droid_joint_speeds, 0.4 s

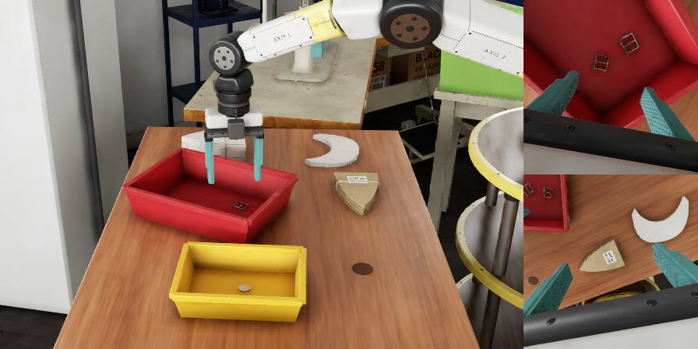R joints -14 29 0 83 -10 70 18, 630 -56 334, 0 0 -100, 0 -100 0, 110. L joints 10 63 21 57 -31 65 -55, 772 168 111, 0 0 -100, -94 -35 0, 85. Camera 464 1446 777, 17 -88 -45, -98 -20 1

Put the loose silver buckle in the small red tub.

[0.00, 0.00, 0.00, 0.00, 0.00, 0.00, 0.00, 0.00, 0.01, -0.27, 0.02, 0.19, 0.05, 0.10, 0.03, 0.00]
